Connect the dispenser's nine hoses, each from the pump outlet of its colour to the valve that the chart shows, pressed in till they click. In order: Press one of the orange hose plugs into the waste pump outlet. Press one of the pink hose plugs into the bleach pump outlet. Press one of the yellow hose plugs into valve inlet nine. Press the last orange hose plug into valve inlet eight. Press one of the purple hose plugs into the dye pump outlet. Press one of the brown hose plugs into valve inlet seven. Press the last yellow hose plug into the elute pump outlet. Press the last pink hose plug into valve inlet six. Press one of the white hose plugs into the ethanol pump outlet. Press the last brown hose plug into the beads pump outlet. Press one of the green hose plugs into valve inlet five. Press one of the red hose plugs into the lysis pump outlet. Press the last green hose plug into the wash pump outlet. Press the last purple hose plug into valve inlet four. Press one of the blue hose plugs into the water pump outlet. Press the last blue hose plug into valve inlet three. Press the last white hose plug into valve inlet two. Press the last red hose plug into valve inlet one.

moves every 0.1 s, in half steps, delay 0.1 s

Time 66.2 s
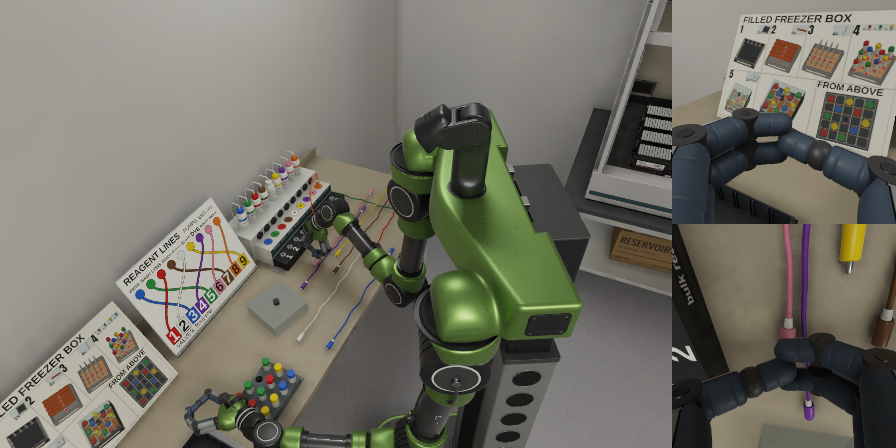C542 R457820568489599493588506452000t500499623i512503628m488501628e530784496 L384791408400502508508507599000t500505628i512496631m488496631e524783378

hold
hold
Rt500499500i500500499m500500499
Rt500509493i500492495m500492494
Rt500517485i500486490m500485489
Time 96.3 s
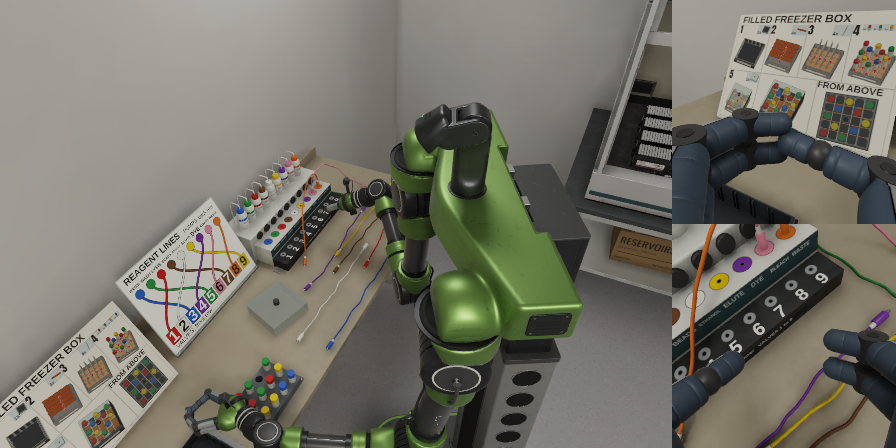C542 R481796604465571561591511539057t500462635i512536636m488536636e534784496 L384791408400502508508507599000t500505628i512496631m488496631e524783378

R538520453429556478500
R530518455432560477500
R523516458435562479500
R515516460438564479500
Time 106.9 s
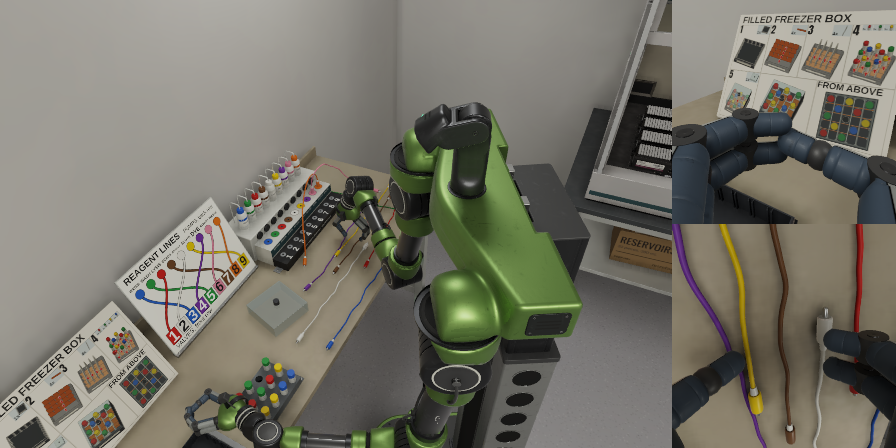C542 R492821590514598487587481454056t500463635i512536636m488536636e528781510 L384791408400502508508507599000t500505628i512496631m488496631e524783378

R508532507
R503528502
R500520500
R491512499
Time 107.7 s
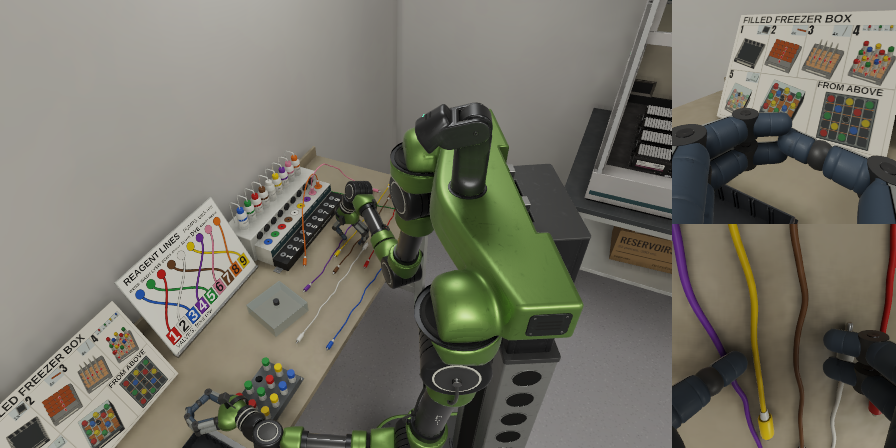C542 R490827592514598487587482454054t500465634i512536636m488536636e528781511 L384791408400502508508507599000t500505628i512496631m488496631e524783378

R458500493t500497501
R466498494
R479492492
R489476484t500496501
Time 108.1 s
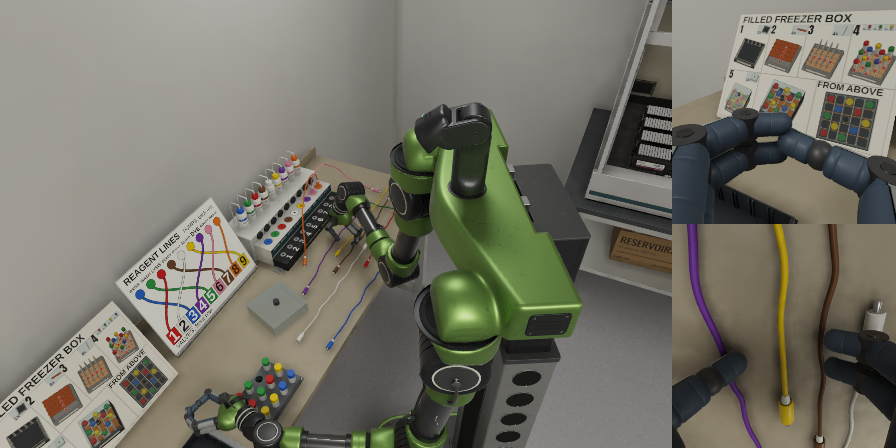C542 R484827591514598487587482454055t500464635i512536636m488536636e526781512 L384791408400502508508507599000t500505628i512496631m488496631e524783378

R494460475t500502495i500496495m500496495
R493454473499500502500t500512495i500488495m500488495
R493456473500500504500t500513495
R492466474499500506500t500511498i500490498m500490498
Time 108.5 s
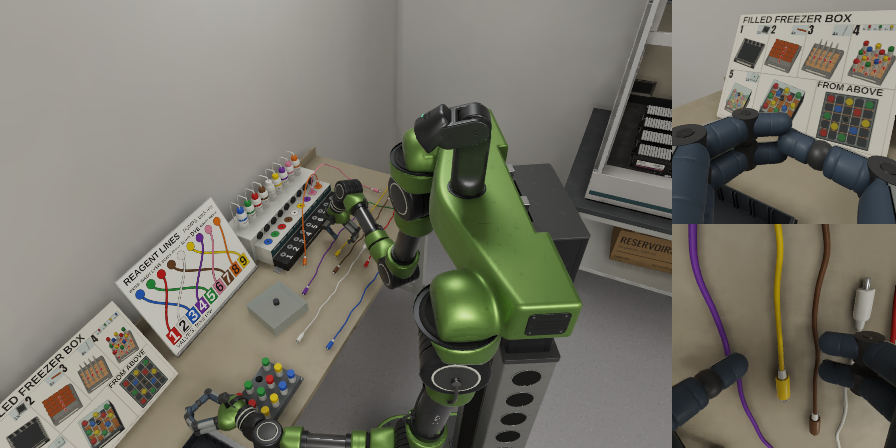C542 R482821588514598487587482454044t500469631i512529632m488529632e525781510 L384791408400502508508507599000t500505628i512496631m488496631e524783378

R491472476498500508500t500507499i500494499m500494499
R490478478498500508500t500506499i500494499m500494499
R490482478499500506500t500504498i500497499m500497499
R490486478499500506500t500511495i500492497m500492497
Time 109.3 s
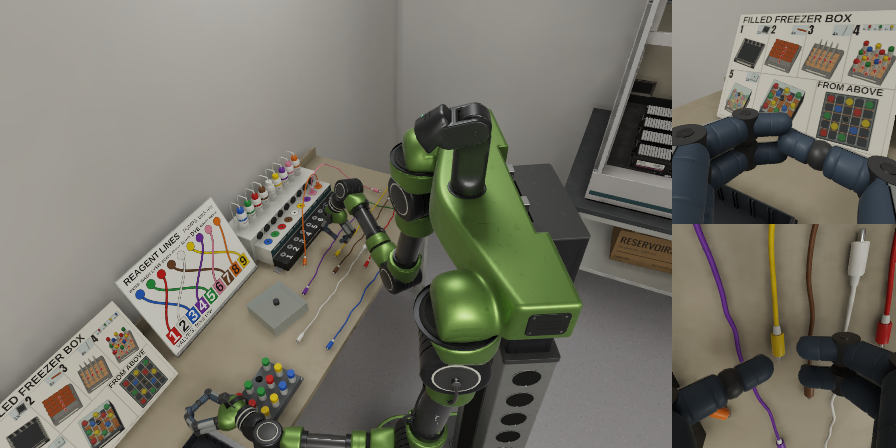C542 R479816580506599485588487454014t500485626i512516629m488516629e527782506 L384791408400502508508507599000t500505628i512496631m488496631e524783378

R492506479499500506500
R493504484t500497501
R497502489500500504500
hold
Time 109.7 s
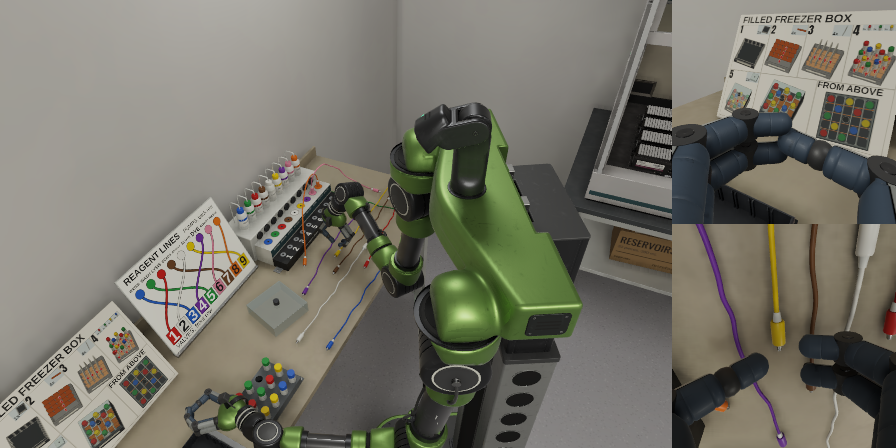C542 R477817578503599485588490454021t500480629i512519631m488519631e528782504 L384791408400502508508507599000t500505628i512496631m488496631e524783378

hold
hold
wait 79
R503504499499502497500
R503512502498504496500
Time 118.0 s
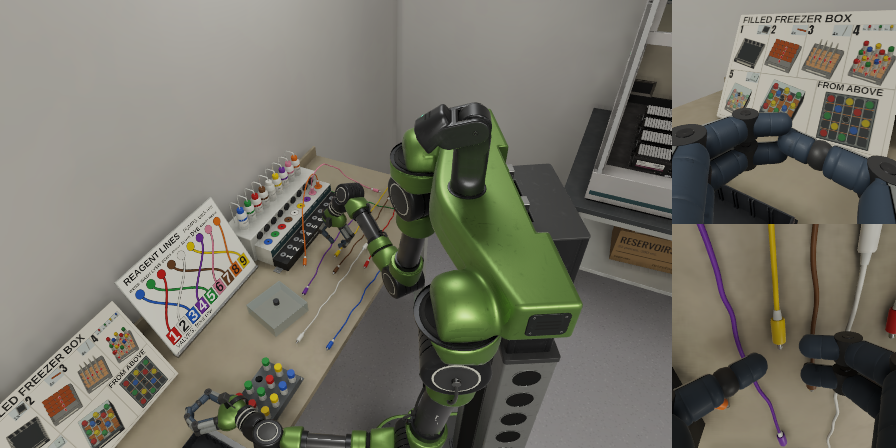C542 R477817577502599485588491454022t500480629i512519631m488519631e528783503 L384791408400502508508507599000t500505628i512496631m488496631e524783378

R505528503498506496500
R505540503498506496500
R503548502
R503546499
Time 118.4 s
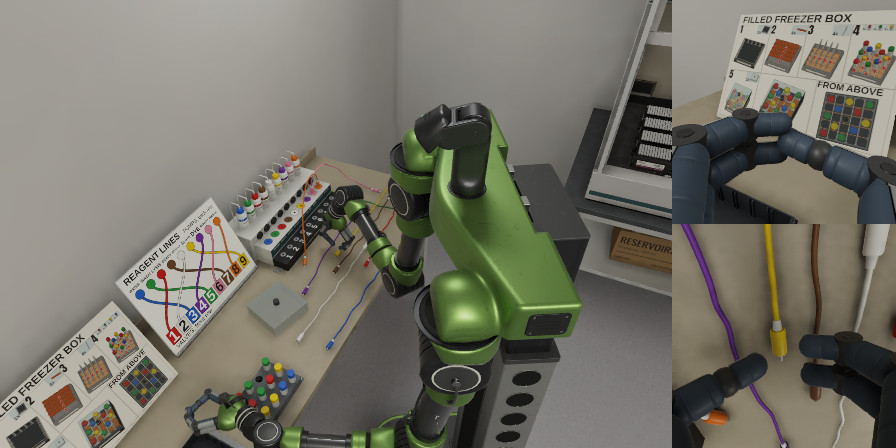C542 R477822578504598483587488451022t500480629i512519631m488519631e528783503 L384791408400502508508507599000t500505628i512496631m488496631e524783378

R501542498
R501536498
R501530498
R503524499
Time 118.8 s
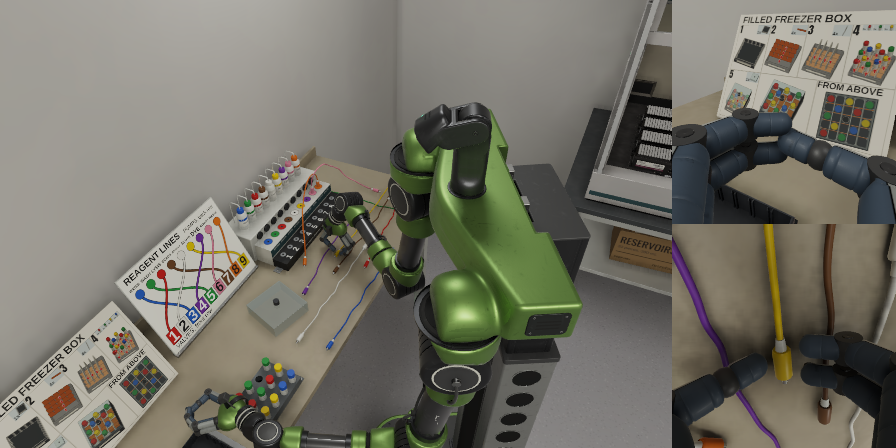C542 R477829578505598483586487451022t500480629i512519631m488519631e528783502 L384791408400502508508507599000t500505628i512496631m488496631e524783378

R504518498
Rt500502502i500496500m500496500
Rt500502502i500495500m500495500
Ri500495500m500495500
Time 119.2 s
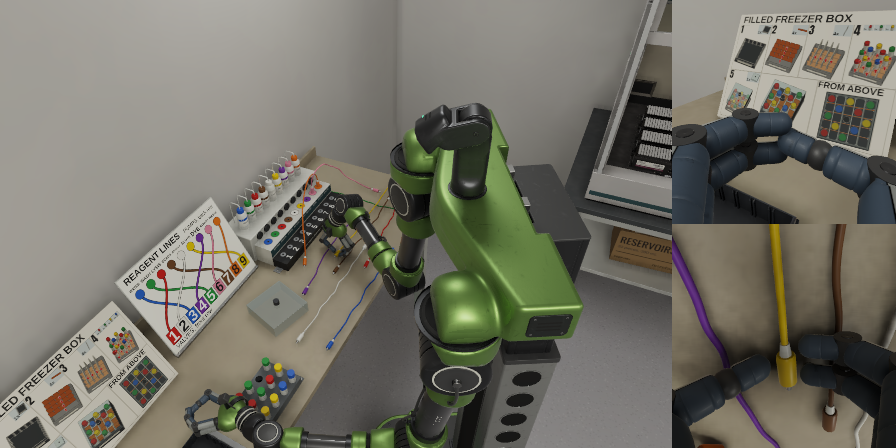C542 R477830578504599484586489451017t500483627i512517631m488517631e528783502 L384791408400502508508507599000t500505628i512496631m488496631e524783378

Rt500502503i500495500m500495500
R505510496498502499500i500495500m500495500
Rt500499503m500497500
Rt500496502i500495500m500500499
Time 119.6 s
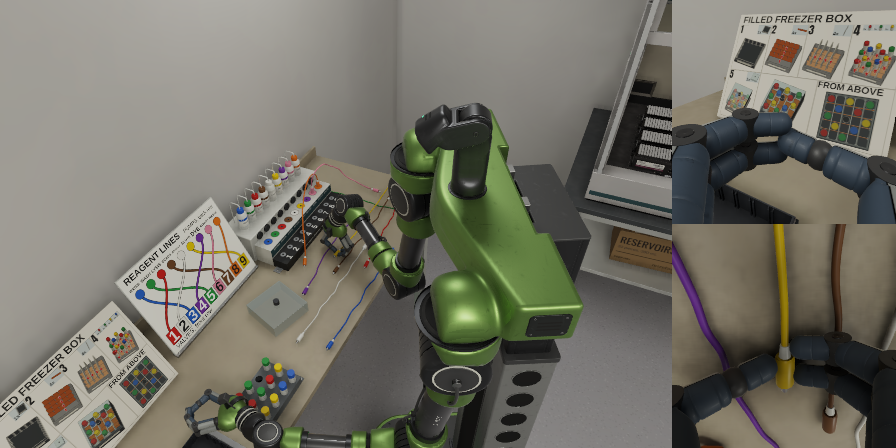C542 R477830578504599484586489451009t500487627i512512630m488513631e529783502 L384791408400502508508507599000t500505628i512496631m488496631e524783378

Rt500506498i500494497m500492496
Rt500514492i500488493m500486492
Rt500520485i500484489m500481488
Rt500519486
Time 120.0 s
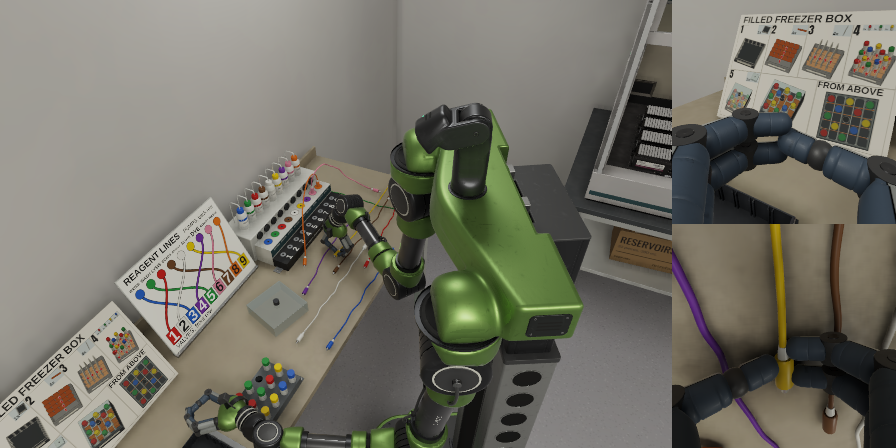C542 R477830578504599484586489450005t500488626i512510629m488511630e529783502 L384791408400502508508507599000t500505628i512496631m488496631e524783378

Rt500518488
Rt500517489i500485491
R504496498
R504486498
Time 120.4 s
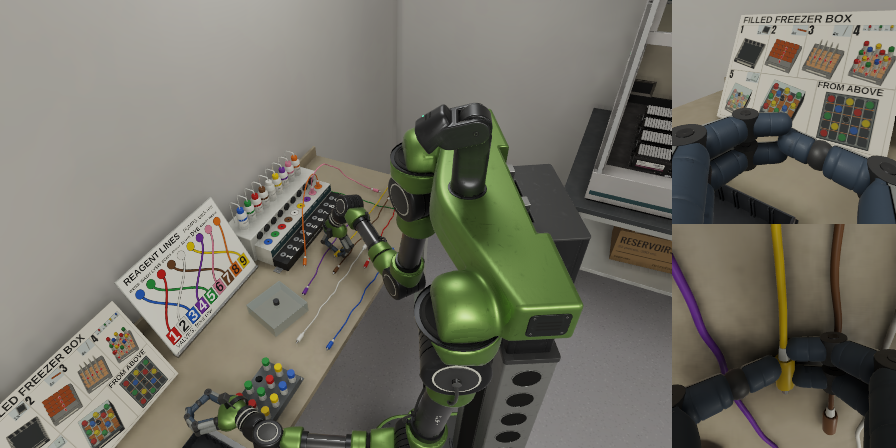C542 R477830578504599484586488450004t500489624i512510628m488511630e529783502 L384791408400502508508507599000t500505628i512496631m488496631e524783378

R504474498
R503460499
R501454498
R501452498
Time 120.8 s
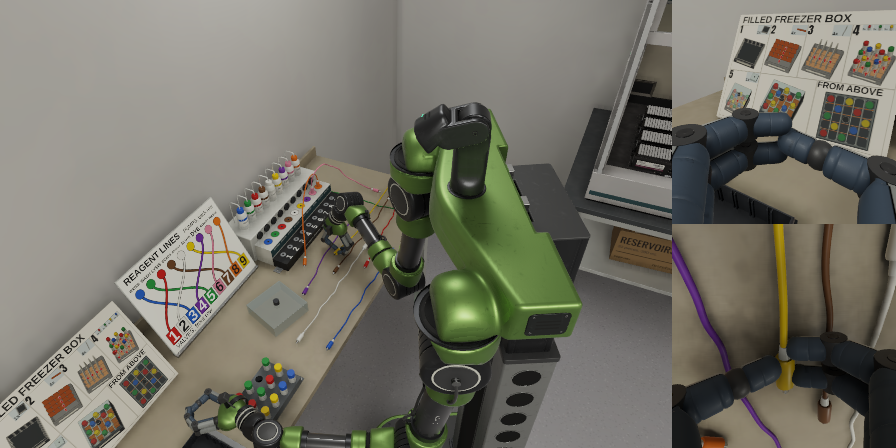C542 R477827578504599483586488450004t500490625i512510629m488511630e529783502 L384791408400502508508507599000t500505628i512496631m488496631e524783378

R501460498
R501468498
hold
hold
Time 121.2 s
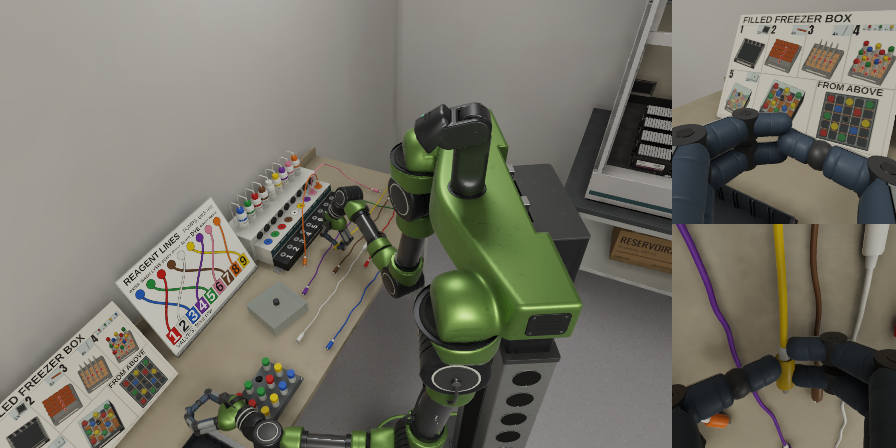C542 R477821578504599483586488450004t500490625i512510629m488511630e528783503 L384791408400502508508507599000t500505628i512496631m488496631e524783378

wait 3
R503498499
hold
hold
R501490498
R501480498
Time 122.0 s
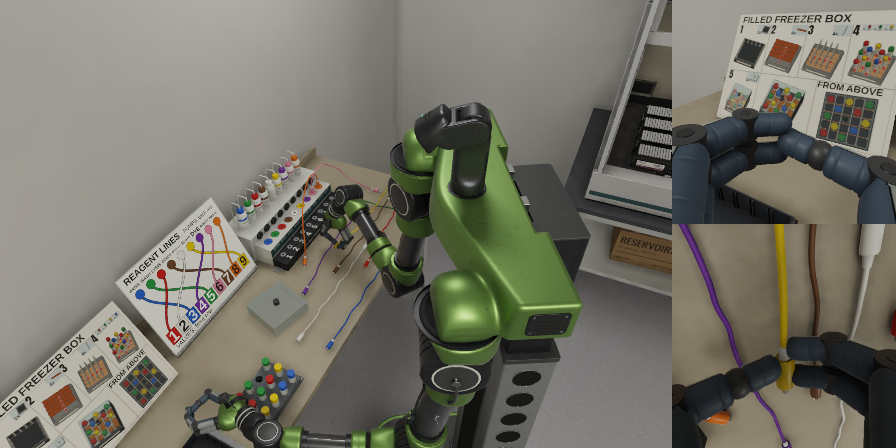C542 R477820578504599483586488450004t500490625i512510629m488511630e528783503 L384791408400502508508507599000t500505628i512496631m488496631e524783378

R500462500500498500500
R501446503502496501500
R501432505508490502500
R503424511515482507500
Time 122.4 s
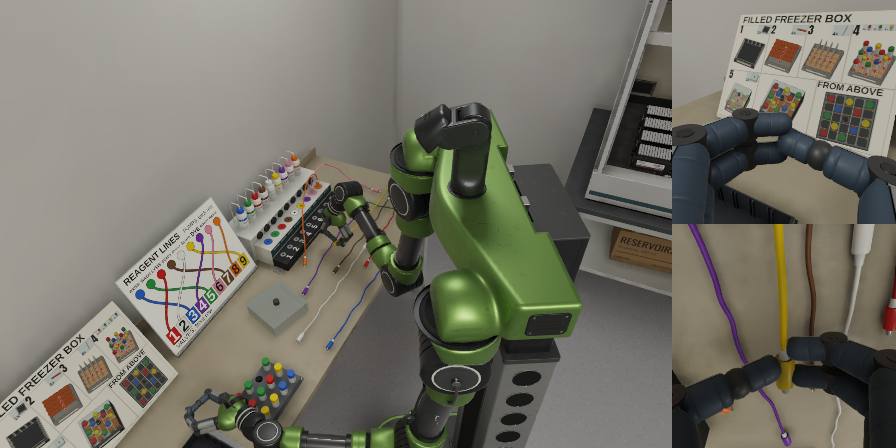C542 R477816578504599483586488451004t500490625i512510629m488511630e527782505 L384791408400502508508507599000t500505628i512496631m488496631e524783378

R503428518526472511500
R503438525536462515500
R503454534548452517500
R501464540556446520500
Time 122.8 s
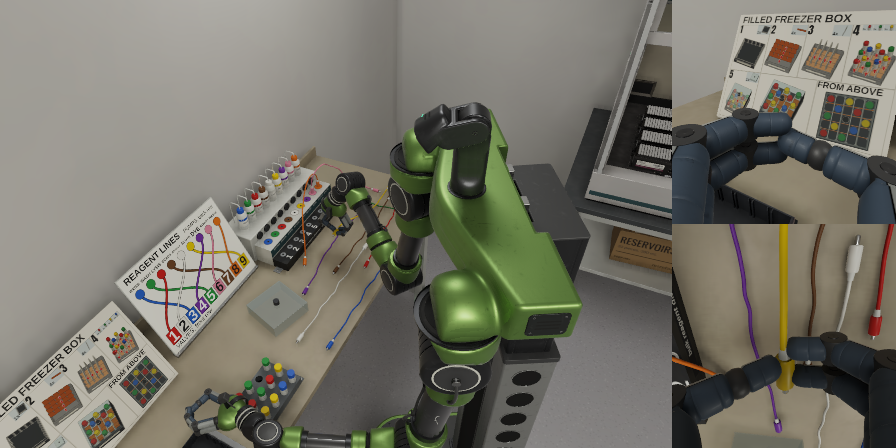C542 R477805581501600496592498462004t500490625i512510629m488511630e527782505 L384791408400502508508507599000t500505628i512496631m488496631e524783378

R500472547563446520500
R498474550567448520500
R498476553570452519500
R497478555573454519500
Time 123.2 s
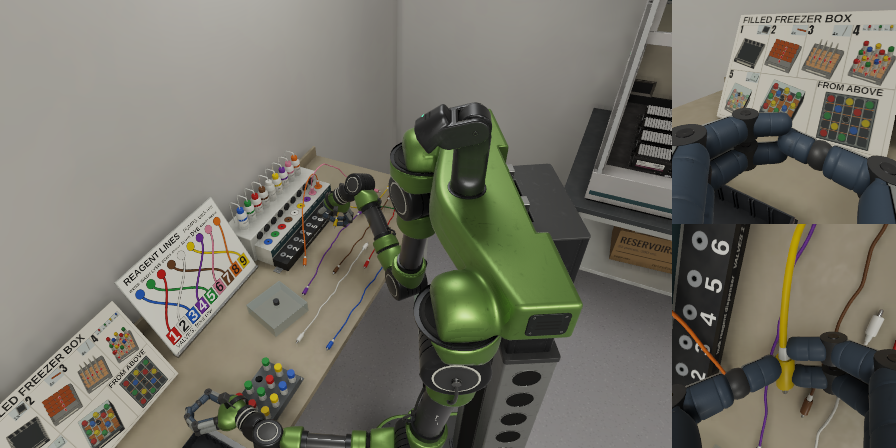C542 R477800589487596526599515493004t500490625i512510629m488511630e531783500 L384791408400502508508507599000t500505628i512496631m488496631e524783378

R499480556574460517500
R498482557575466515500
R500482558576474513500
R500484558574478512500
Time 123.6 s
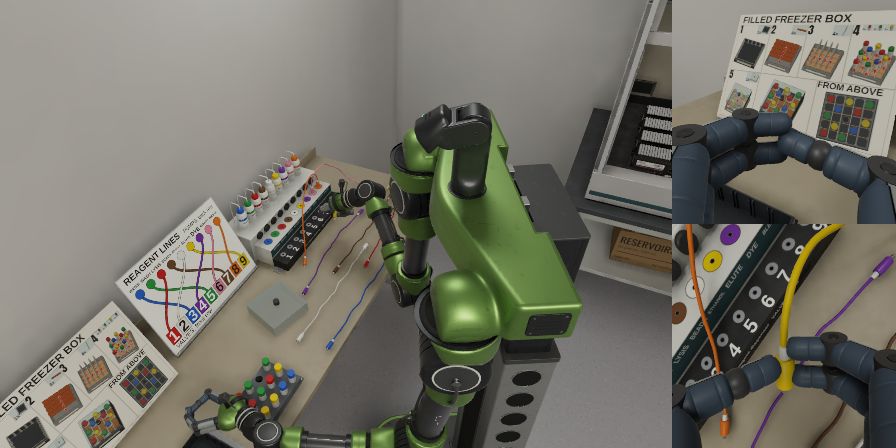C542 R475796599469577556595521523004t500490625i512510629m488511630e534784494 L384791408400502508508507599000t500505628i512496631m488496631e524783378

R500486558574484510500
R501488559573488507500
R500492561572494504500
R500494561569498502500
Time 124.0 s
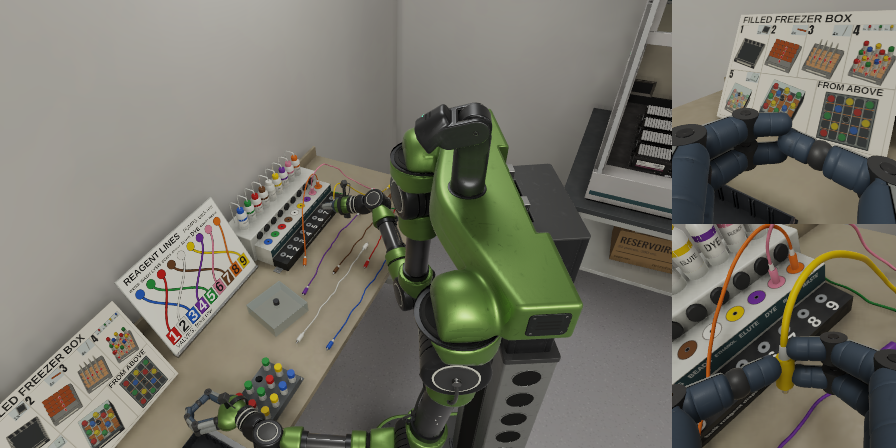C542 R475794609458548577590513540004t500490625i512510629m488511630e535784491 L384791408400502508508507599000t500505628i512496631m488496631e524783378

R498502564563502501500
R498512569554504500500
R497526575542504497500
R497538582530504497500
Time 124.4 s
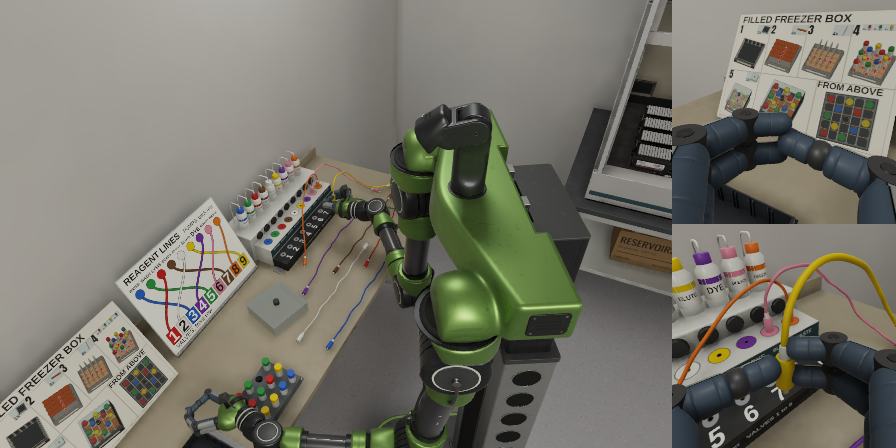C542 R474793620458518589590499543004t500490625i512510629m488511630e534784494 L384791408400502508508507599000t500505628i512496631m488496631e524783378

R495548586518504497500
R494552587
R491552584
R491550576
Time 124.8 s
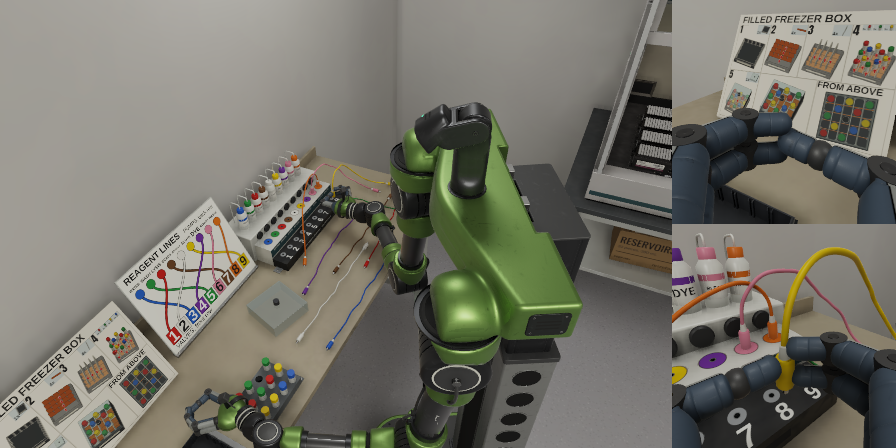C542 R473800633460507591591493541004t500490625i512510629m488511630e531782507 L384791408400502508508507599000t500505628i512496631m488496631e524783378

R490542562
R493534547
R495524532
R498516520
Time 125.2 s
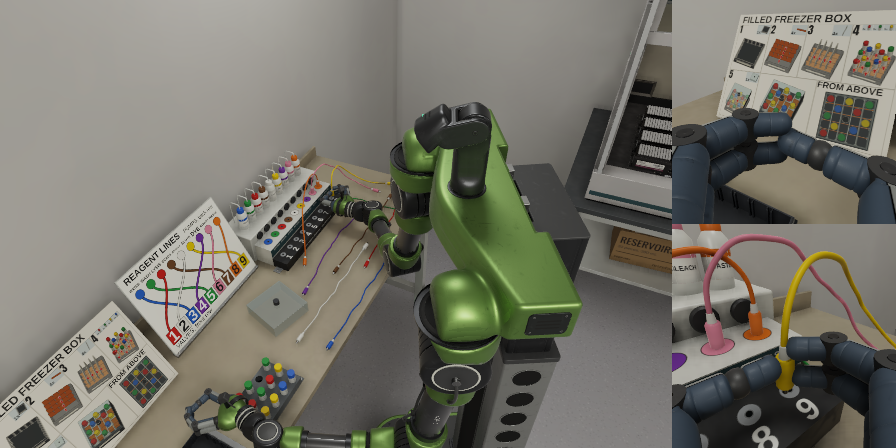C542 R471808645460506591591492541004t500490625i512510629m488511630e528778520 L384791408400502508508507599000t500505628i512496631m488496631e524783378

hold
hold
R500498500
hold
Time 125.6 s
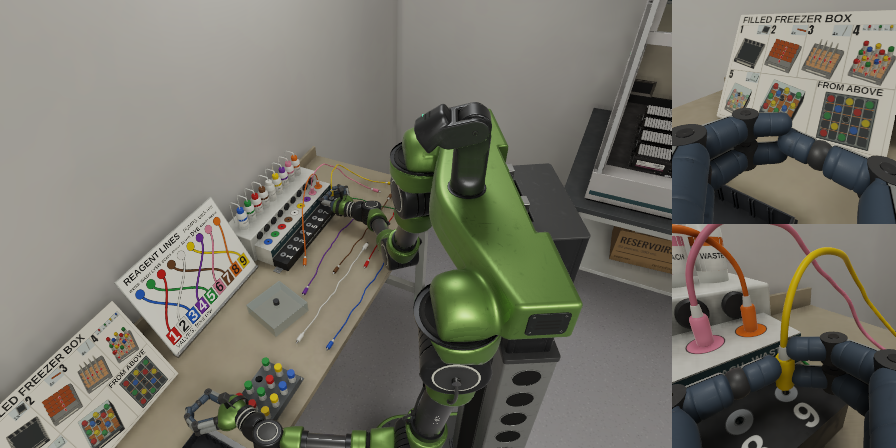C542 R471810647460507591591492541004t500490625i512510629m488511630e528777524 L384791408400502508508507599000t500505628i512496631m488496631e524783378

hold
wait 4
R501504503
R499510509
R499512513
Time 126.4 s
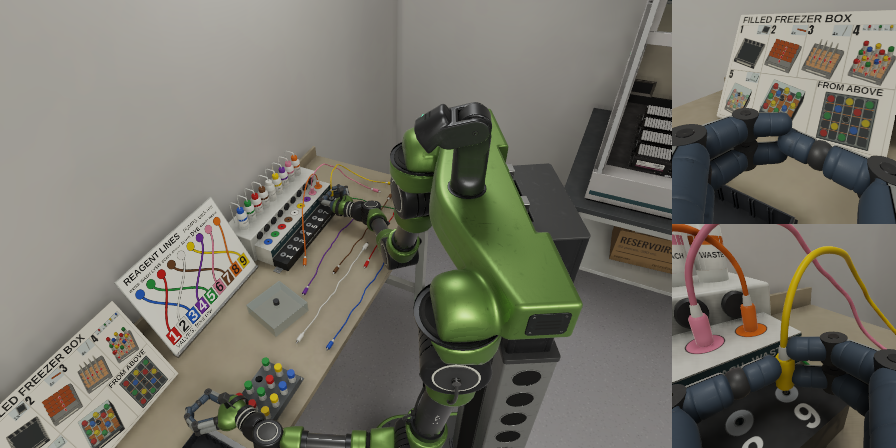C542 R471811648460507591591492541004t500490625i512510629m488511630e527776524 L384791408400502508508507599000t500505628i512496631m488496631e524783378

R497514512
R498510511
R499510506
R499508502
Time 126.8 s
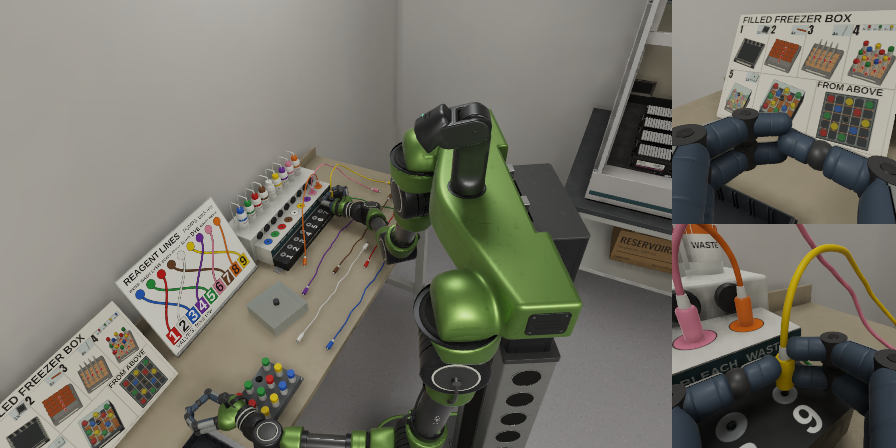C542 R470813650460507591591492541004t500490625i512510629m488511630e527775528 L384791408400502508508507599000t500505628i512496631m488496631e524783378

R500510500
R501514498
R501518498
R501526498
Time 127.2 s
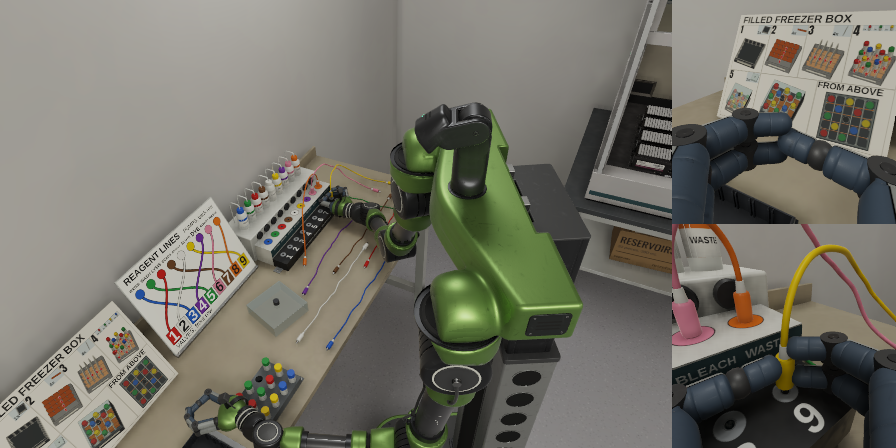C542 R470814650460506591591492541004t500490625i512510629m488511630e526774530 L384791408400502508508507599000t500505628i512496631m488496631e524783378

R502532497
R502536497
R504540498
hold
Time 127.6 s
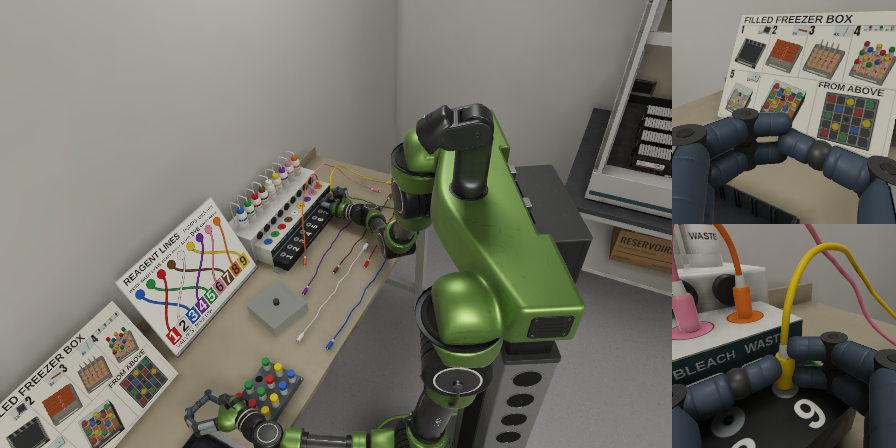C542 R470815650460505591591492541004t500490625i512510629m488511630e526772532 L384791407400502508508507599000t500505628i512496631m488496631e524783378

hold
R504518498
R502506497
R501498498
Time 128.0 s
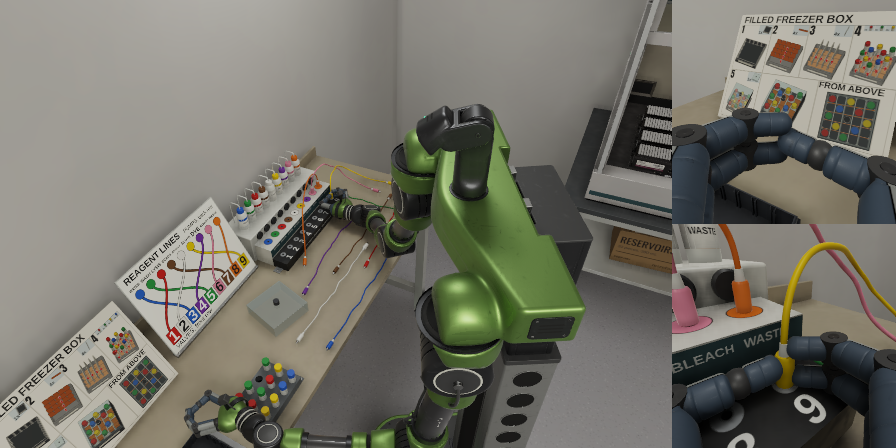C542 R470816650460506591591492541003t500490624i512510630m488511630e525772533 L384791407400502508508507599000t500505628i512496631m488496631e524783378

R502494497
R502492497
hold
R503494499
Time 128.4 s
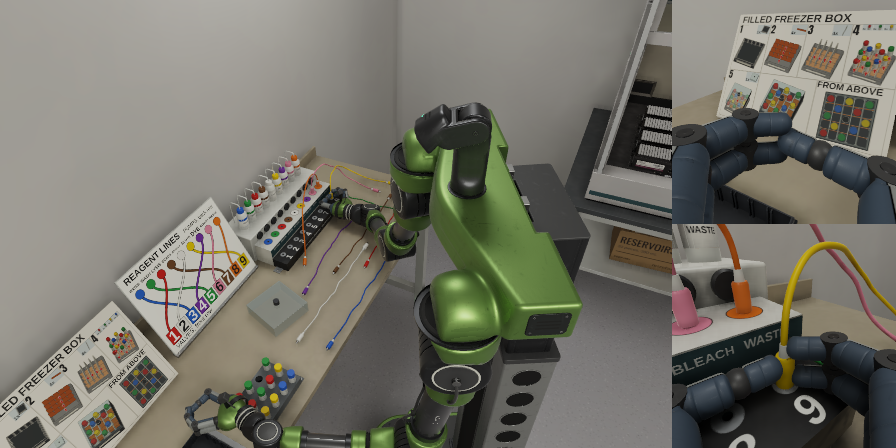C542 R470816650460507591591492541003t500490624i512510630m488511630e526773530 L384791408400502508508507599000t500505628i512496631m488496631e524783378

hold
hold
hold
hold
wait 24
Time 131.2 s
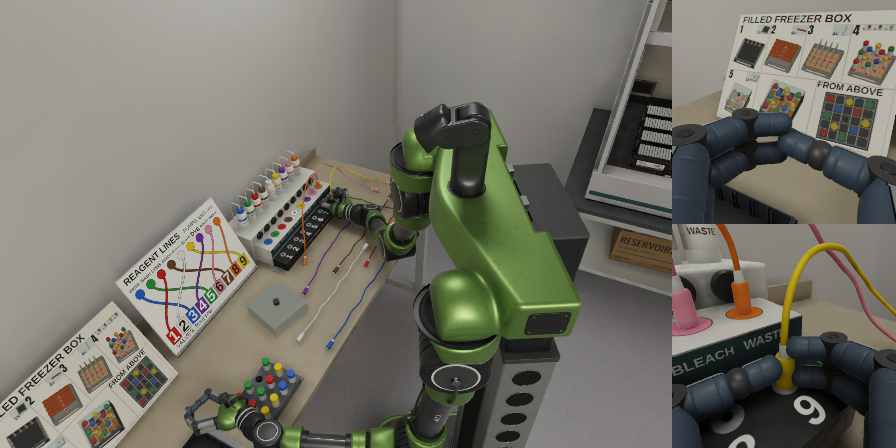C542 R470816650460507591591492541003t500490624i512510630m488511630e526773530 L384791408400502508508507599000t500505628i512496631m488496631e524783378

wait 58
Ri500484490m500482489
Rt500510494i500489494m500488493
Rt500499501i500500498m500499498
Rt500491504i500508500m500507500
Rt500490505i500509501m500508500
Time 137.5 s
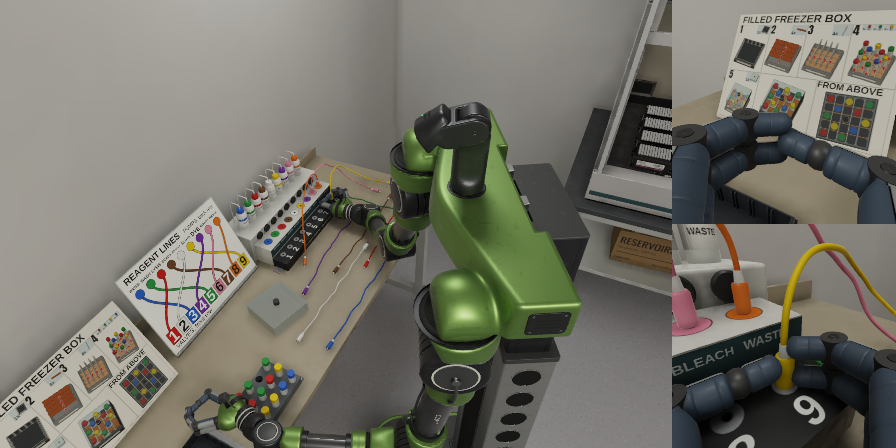C542 R470816650460507591591492541005t500489625i512510630m488512630e526773530 L384791408400502508508507599000t500505628i512496631m488496631e524783378

R501496498t500489505i500510501m500508500
Rt500494503i500505501m500504501
Rt500499500i500501500
Rm500499500
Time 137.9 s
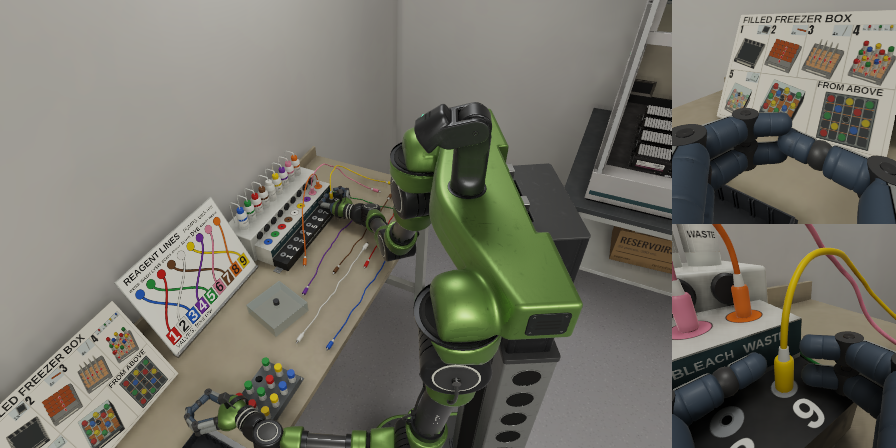C542 R470815650460506591591492541024t500479630i512520630m488520630e526773531 L384791408400502508508507599000t500505628i512496631m488496631e524783378

R504496493i500499500m500499500
R506494490
R510490480
R511486470
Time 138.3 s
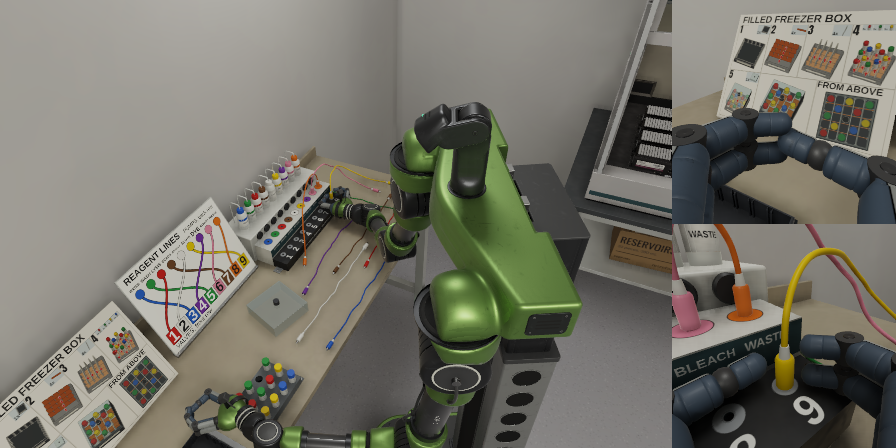C542 R470815650460507591591492541023t500479629i512519630m488519631e526774530 L384791408400502508508507599000t500505628i512496631m488496631e524783378

R513476459
R516466447
R517456438
R518448431
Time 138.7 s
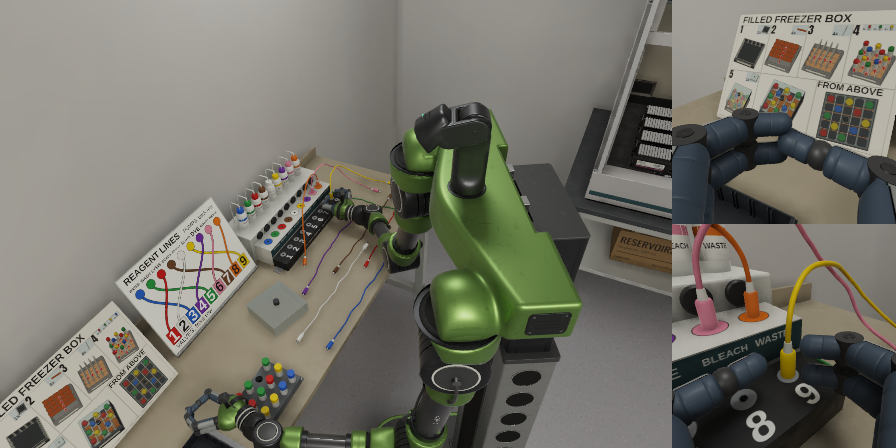C542 R472812643460507591591492541023t500479629i512519630m488519631e528778521 L384791408400502508508507599000t500505628i512496631m488496631e524783378

R515442425499498502500
R513438421497498501500
R504440416492494502500
R493444411485488502500
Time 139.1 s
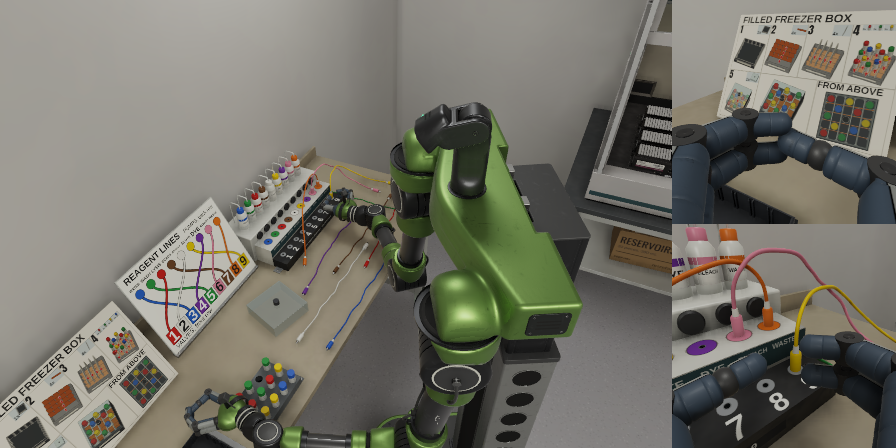C542 R474803632459508591591493541023t500479629i512519630m488519631e531782507 L384791408400502508508507599000t500505628i512496631m488496631e524783378

R479454408474482501500
R468466406462478498500
R459478402451476492500
R451490400443476486500
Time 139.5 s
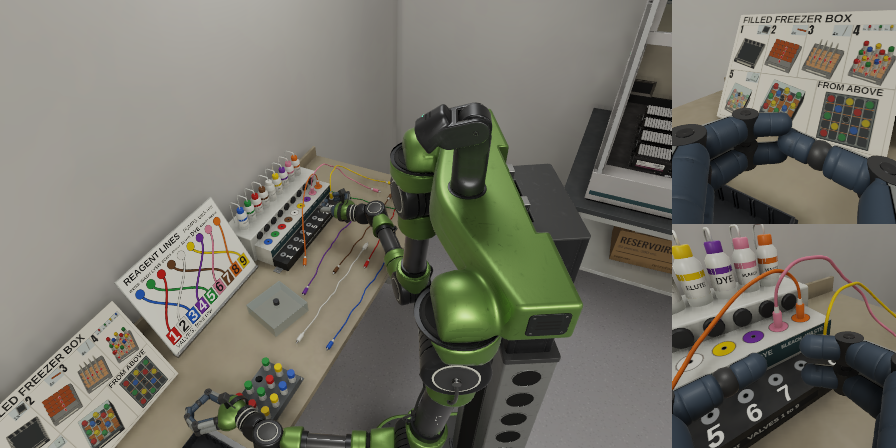C542 R470797617451522584586500550023t500479629i512519630m488519631e534784496 L384791408400502508508507599000t500505628i512496631m488496631e524783378

R446496400438478479500
R446502397435482472500
R444506396432486466500
R445510394432492461500
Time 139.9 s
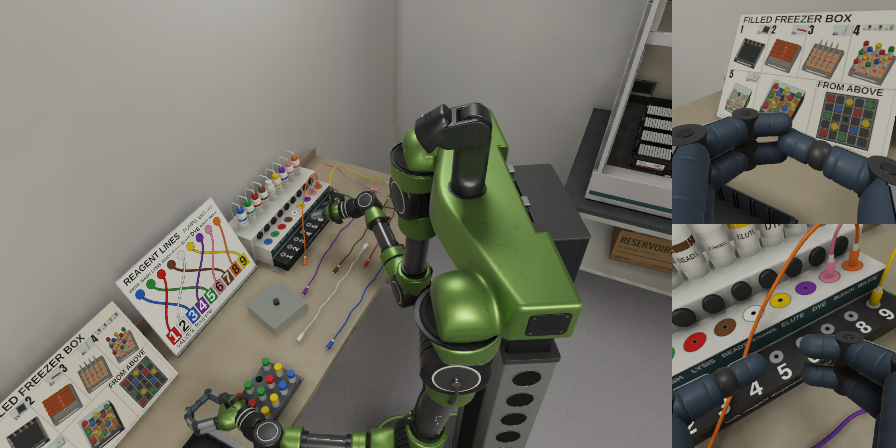C542 R461797601446553566580509559023t500479629i512519630m488519631e534784494 L384791408400502508508507599000t500505628i512496631m488496631e524783378

R447514395434498455500
R449516394435502449500
R453520399441506448500
R461526406447510449500
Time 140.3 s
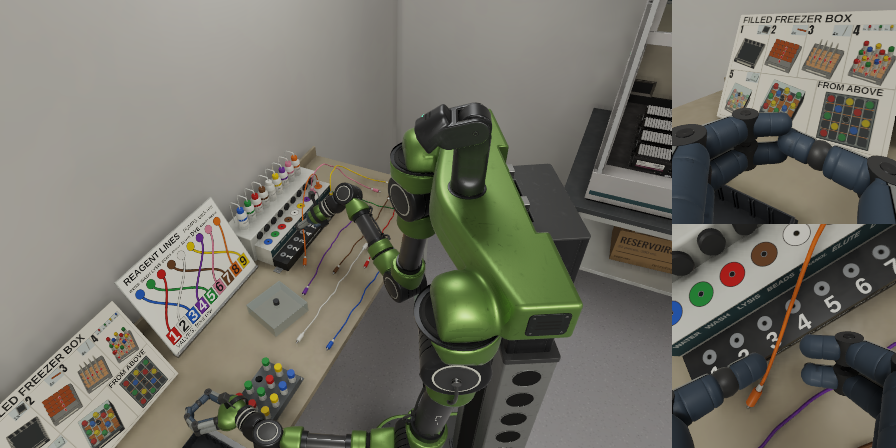C542 R452801584463584540582510557023t500479629i512519630m488519631e529783500 L384791408400502508508507599000t500505628i512496631m488496631e524783378

R469538420457512455500
R477548437468512464500
R485552458480508476500
R494554475488504486500
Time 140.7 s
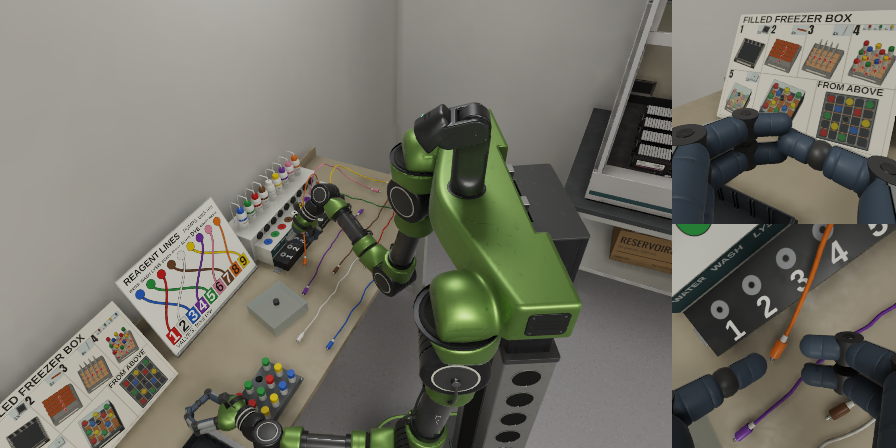C542 R448807571486597520587502550023t500479629i512519630m488519631e522782505 L384791408400502508508507599000t500505628i512496631m488496631e524783378

R498544487
R501534494
hold
R501510498500500500500
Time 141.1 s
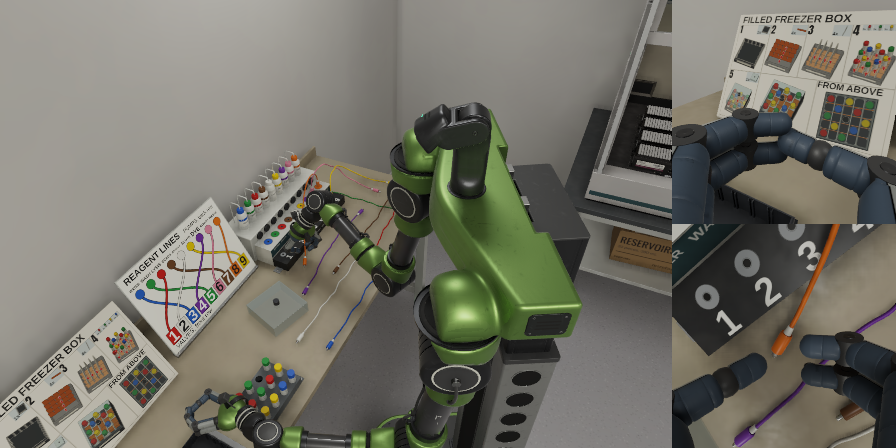C542 R447814569491598516587500549023t500479629i512519630m488519631e521781505 L384791408400502508508507599000t500505628i512496631m488496631e524783378

R501502498
hold
hold
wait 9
R504504500499498506500t500497500i500504500m500504500
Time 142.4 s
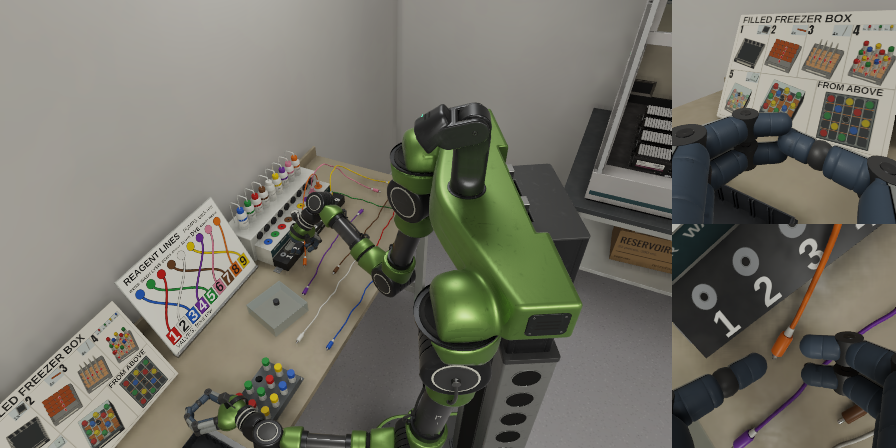C542 R447815569491598516587500549023t500479629i512519630m488519631e521782505 L384791408400502508508507599000t500505628i512496631m488496631e524783378

R505512503495496511500t500494500i500506500m500506500
R507528504495496516500m500506500
R506542506494496517500
R507548504
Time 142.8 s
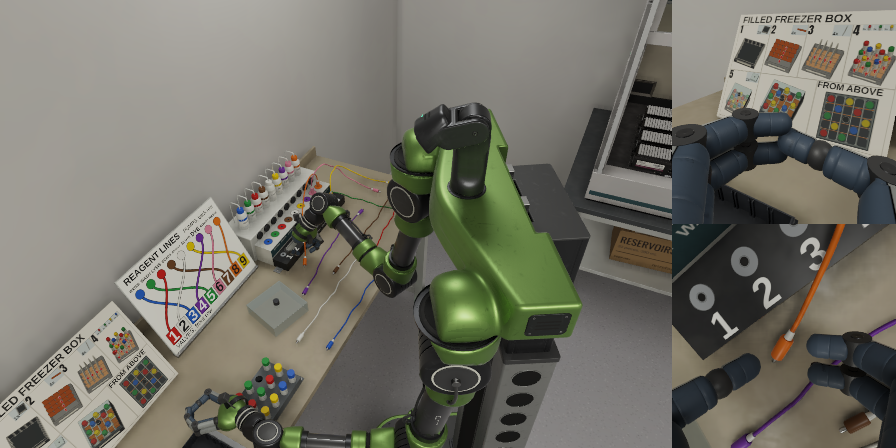C542 R447818569485598514586506551033t500474629i512524631m488524631e523782504 L384791408400502508508507599000t500505628i512496631m488496631e524783378

R503546502498498508500
R503540499
R503536499
R503526499
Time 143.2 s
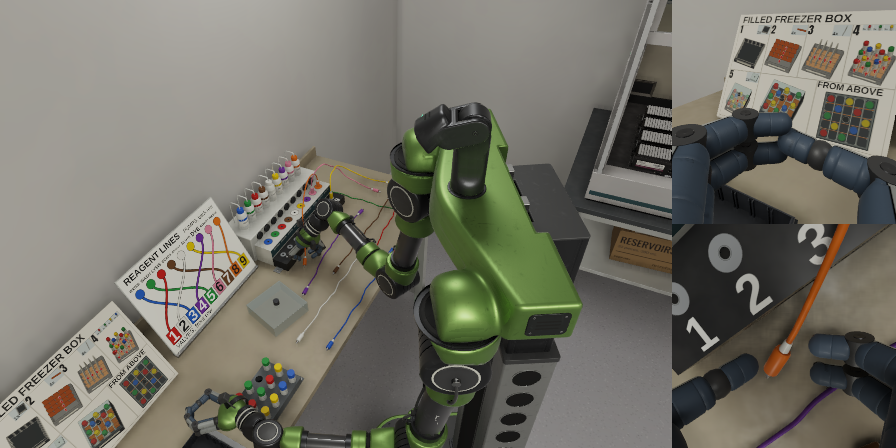C542 R448825570481597512585510551035t500474629i512525631m488525631e524782503 L384791408400502508508507599000t500505628i512496631m488496631e524783378

hold
R501506498
hold
hold
